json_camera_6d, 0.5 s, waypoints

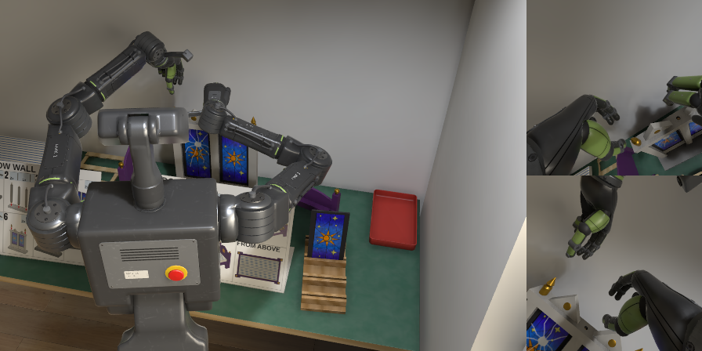R -152 -217 1777, -1 19 98, 0 -98 19, 35, tips 15 22 124, 24 72 126, 6 72 125, -10 40 67, -22 39 60. L -272 -276 1790, 0 72 69, -21 67 -71, 35, tips 15 -22 125, 24 -72 125, 6 -71 125, -10 -40 67, -21 -39 60. Base. Camera 1385, 1 -77 -64
{"right": {"position": [-0.152, -0.217, 1.777], "rotation": [-1.000, -0.004, -0.005, 0.003, -0.982, 0.187], "gripper": 0.035, "thumb": [0.015, 0.022, 0.124], "index": [0.024, 0.072, 0.126], "middle": [0.006, 0.072, 0.125], "ring": [-0.010, 0.040, 0.067], "little": [-0.022, 0.039, 0.060]}, "left": {"position": [-0.272, -0.276, 1.790], "rotation": [0.977, 0.145, -0.156, -0.213, 0.674, -0.707], "gripper": 0.035, "thumb": [0.015, -0.022, 0.125], "index": [0.024, -0.072, 0.125], "middle": [0.006, -0.071, 0.125], "ring": [-0.010, -0.040, 0.067], "little": [-0.021, -0.039, 0.060]}, "base": [0.000, 0.000, 0.000]}

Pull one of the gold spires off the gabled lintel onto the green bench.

{"right": {"position": [-0.155, -0.145, 1.837], "rotation": [-1.000, 0.001, -0.013, -0.004, -0.982, 0.188], "gripper": 0.035, "thumb": [0.015, 0.022, 0.125], "index": [0.024, 0.072, 0.126], "middle": [0.006, 0.072, 0.125], "ring": [-0.010, 0.040, 0.067], "little": [-0.021, 0.040, 0.060]}, "left": {"position": [-0.279, -0.208, 1.845], "rotation": [0.979, 0.140, -0.149, -0.204, 0.674, -0.710], "gripper": 0.034, "thumb": [0.015, -0.022, 0.125], "index": [0.024, -0.071, 0.126], "middle": [0.006, -0.072, 0.125], "ring": [-0.010, -0.039, 0.066], "little": [-0.021, -0.039, 0.059]}, "base": [0.000, 0.000, 0.000]}
